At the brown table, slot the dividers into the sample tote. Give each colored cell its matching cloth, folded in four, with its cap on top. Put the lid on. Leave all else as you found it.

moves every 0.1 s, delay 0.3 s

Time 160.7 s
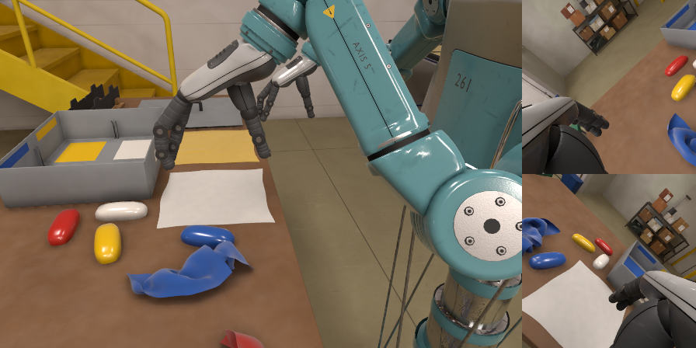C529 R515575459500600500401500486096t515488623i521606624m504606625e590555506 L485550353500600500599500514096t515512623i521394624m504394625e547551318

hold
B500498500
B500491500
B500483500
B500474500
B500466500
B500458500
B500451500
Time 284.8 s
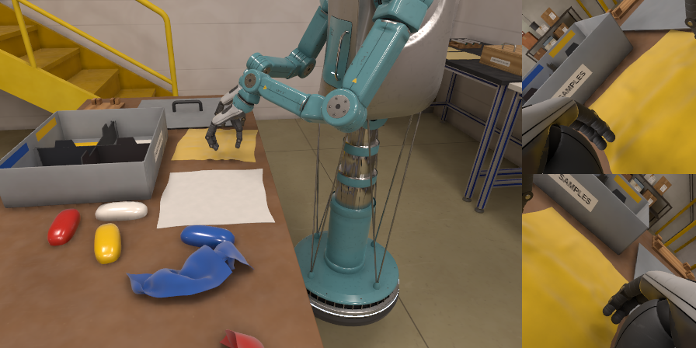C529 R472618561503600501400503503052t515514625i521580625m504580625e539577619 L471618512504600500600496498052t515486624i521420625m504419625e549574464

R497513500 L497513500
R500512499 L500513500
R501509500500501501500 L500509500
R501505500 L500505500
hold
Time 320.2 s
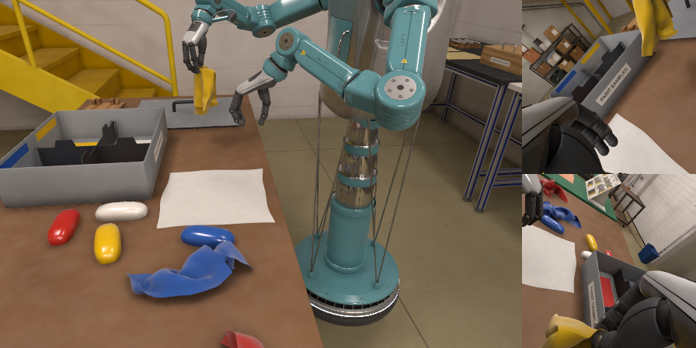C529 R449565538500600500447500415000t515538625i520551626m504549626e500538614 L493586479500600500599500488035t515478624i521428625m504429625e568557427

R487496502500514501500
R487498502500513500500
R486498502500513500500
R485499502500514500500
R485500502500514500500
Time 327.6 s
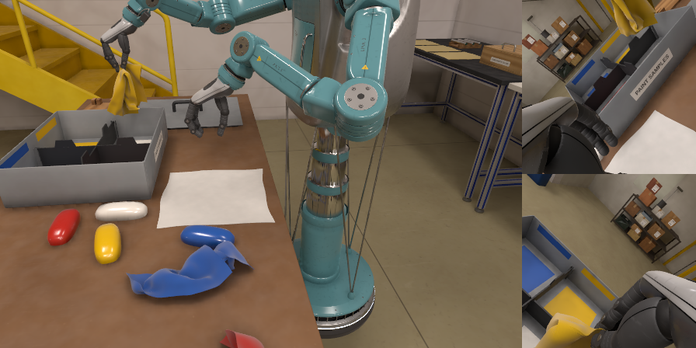C529 R393562528500600500401500486000t516538625i520551626m504548626e465532585 L468586460500600500600500494035t515478624i521428625m504429625e546557412

R500500518500503500500 B500500515
R500500519500503499500 B500500516
R500499519500503499500 B500500516
R500500520500504500500 B500500517
R499500521500504500500 B500500517
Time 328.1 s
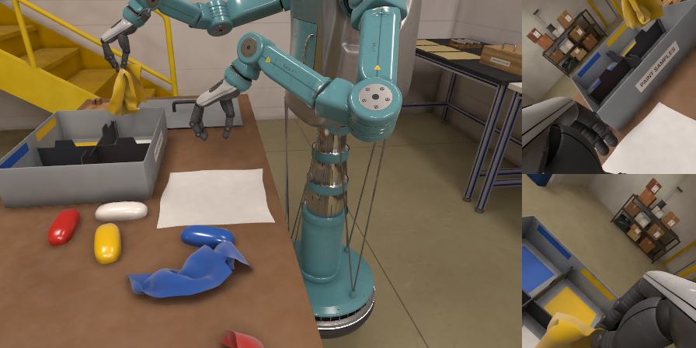C529 R393562528500600500401500486000t516538625i520551626m504548626e462534587 L472586456500600500600500499035t515478624i521428625m504429625e552557412

R499500522500504500500 B500500518
R500500523501504500500 B500500519
R500500523501504500500e501500519 B500500519
R500500524500504500500 B500500520
R499500525500504500500 B500500520
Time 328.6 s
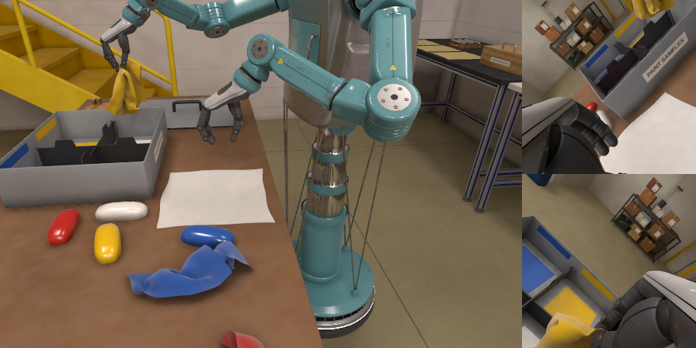C529 R393561528500600499401500486000t516538625i520551626m504548626e459535588 L477586450500600500600500505035t515478624i521428625m504429625e559556411

R500500526500504499500 B500500521
R500500526500505499500 B500500521
R500500526500505500500 B500500522
R500500527500505500500 B500500522
R499500528500505500500 B500500523
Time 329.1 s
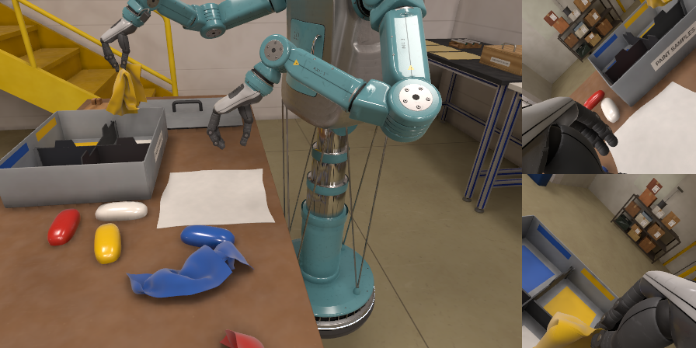C529 R393562528500600500401500486000t516538625i520551626m504548626e456536590 L483586444500600500599500513035t515478624i521428625m504429625e569557412

R499500528500505500500 B500500523
R500500528500505500500 B500500523
R500500529500505500500 B500500524
R500500529500505500500 B500500524
R500500529501505499500 B500500524
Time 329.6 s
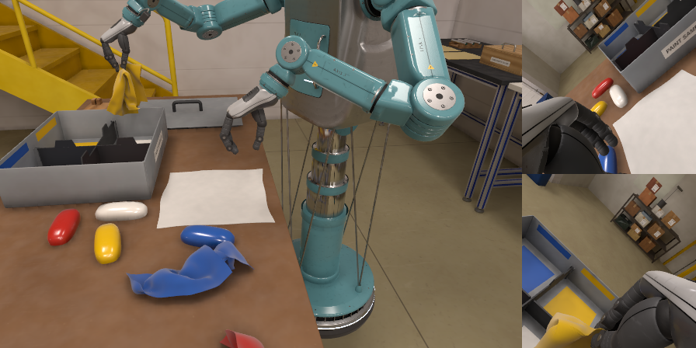C529 R393561528500600500401500487000t516538625i520551626m504548626e452537592 L491586438500600500598500522035t515478624i521428625m504429625e579557413

R500500530501505499500 B500500524
R500501530500505500500e505496525 B500500525
R500500530500505500500 B500500525
R500500530500505500500 B500500525
R499500530500506500500 B500500525
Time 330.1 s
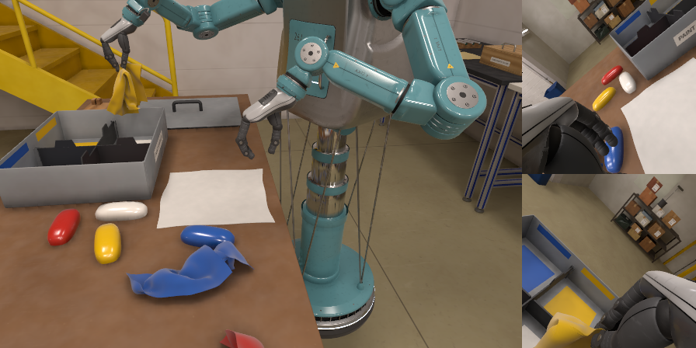C529 R393562528500600500401501486000t516538625i520551626m504548626e449538593 L500586432500600500595500530035t515478624i521428625m504429625e590557415

R499500530500506500500 B500500525
R500500531500505500500 B500500525
R500500531500505500500 B500500525
R500500531500505499500 B500500525
R500500530500506499500 B500500525
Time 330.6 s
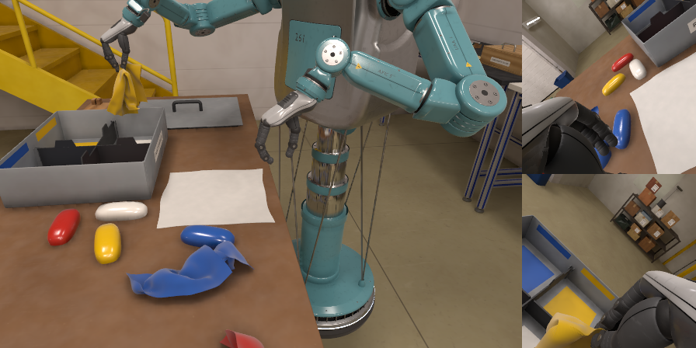C529 R393562528500600500401500487000t516538625i520551626m504548626e446536596 L510586427500600500592500539035t515478624i521428625m504429625e601557419

R500500530500506500500 B500500525
R499499530500505500500 B500500525
R500500530501505500500 B500500525
R499500530500505500500 B500500524
R500500529500505500500 B500500524
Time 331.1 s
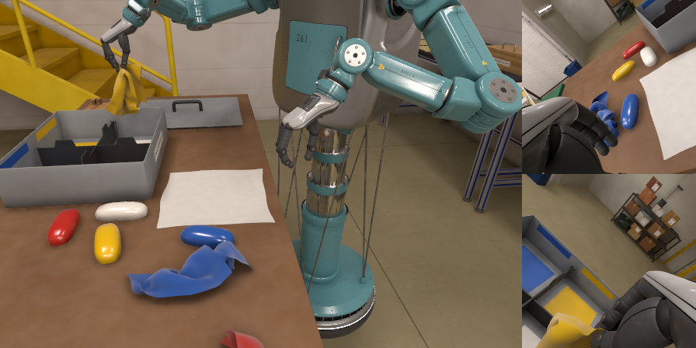C529 R393562528500600499401500487000t516538625i520551626m504548626e444531598 L520586423500600500588500548035t515478624i521428625m504429625e611557424

R499500530500505500500 B500500524
R500500529500505500500 B500500524
R500499528500505500500 B500500523
R500500527500505500500 B500500523
R500500527500505500500 B500500523
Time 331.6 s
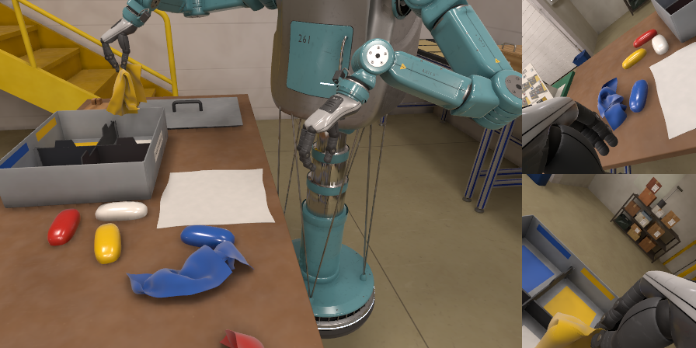C529 R393562528500600500401500487000t516538625i520551626m504548626e442521601 L530586420500600500583500556035t515478624i521428625m504429625e621557429

R500499526500504500500 B500500522
R500499526500504499500 B500500521
R500500526500504499500 B500500521
R500500526500505500500e513469507 B500500521
R500500525500505500500e512473505 B500500521
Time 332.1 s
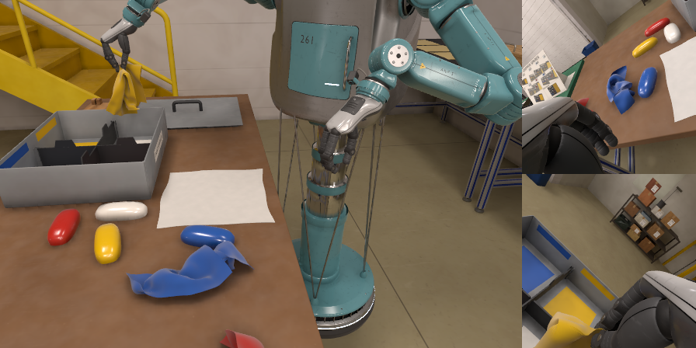C529 R393562528500600500401499486000t516538625i520551626m504548626e442502601 L540586418500600500578500563035t515478624i521428625m504429625e630557435

R499500524500504500500 B500500520
R499500523500504500500 B500500519
R500500522500504500500 B500500518
R500499522500504500500 B500500518
R500499521500504500500 B500500517
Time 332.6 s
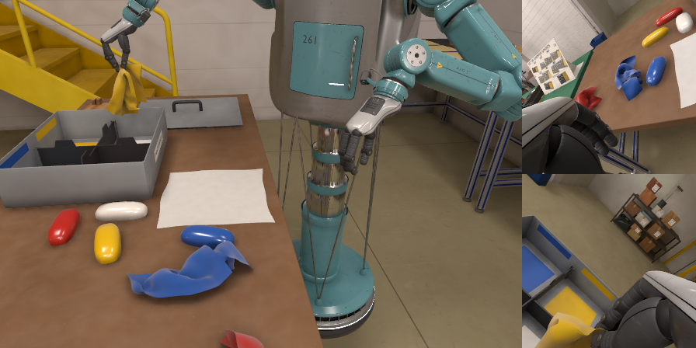C529 R393562528500600500401500486000t516538625i520551626m504548626e443487596 L549586416500600500572500569035t515478624i521428625m504429625e637556441

R500500520501503500500 B500500517
R499500520500503500500 B500500516
R499500519500503500500 B500500515
R500500518500503500500 B500500515
R500500516500503500500 B500500514
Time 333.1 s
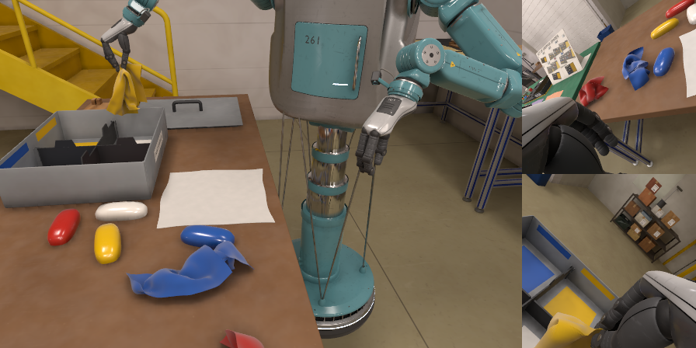C529 R393562528500600500401500486000t516538625i520551626m504548626e445480591 L557586416500600500567500574035t515478624i521428625m504429625e643556446

R500500516500503500500 B500500513
R500500515501503500500 B500500512
R499500514501503500500 B500500512
R499500513500502500500 B500500511
R500500512500502500500 B500500510
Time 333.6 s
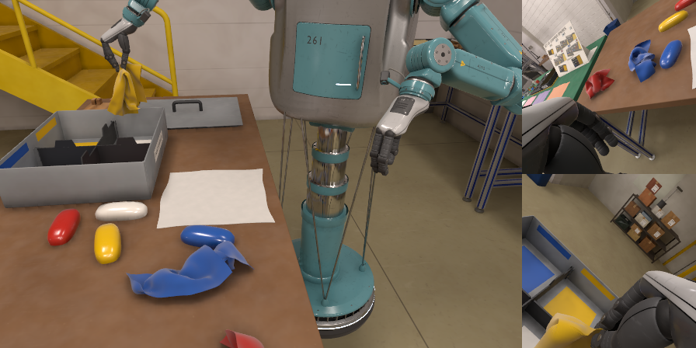C529 R393562528500600499401500486000t516538625i520551626m504548626e446475588 L563586416500600500563500577035t515478624i521428625m504429625e648556451

R500500511500502500500 B500500509
R500500510500502500500 B500500508
R500500509 B500500507
R500500508500501500500 B500500506
R500500506500501500500 B500500506
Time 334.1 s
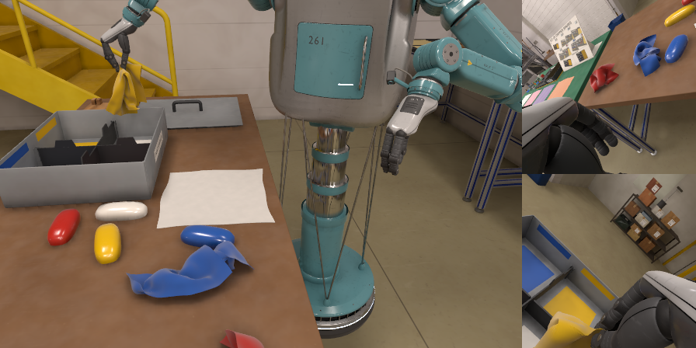C529 R393562528500600500401500487000t516538625i520551626m504548626e447473586 L568586417500600500560500580035t515478624i521428625m504429625e651556455

R500499505500501500500 B500500505
R500500505500501500500 B500500504
R500500504 B500500503
R500500502
R500500501
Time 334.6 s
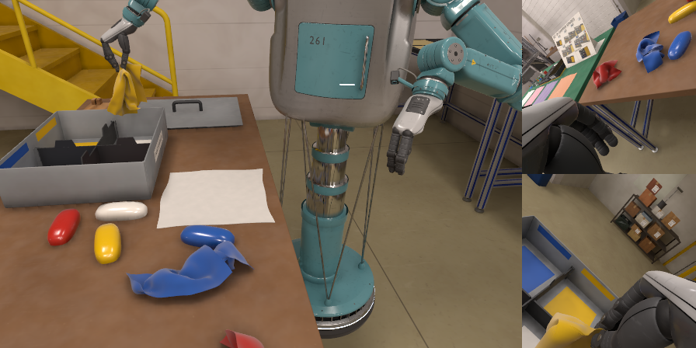C529 R393562528500600500401500486000t516538625i520551626m504548626e448472584 L571586417500600500558500581035t515478624i521428625m504429625e653556457

hold
hold
hold
hold
R497500499
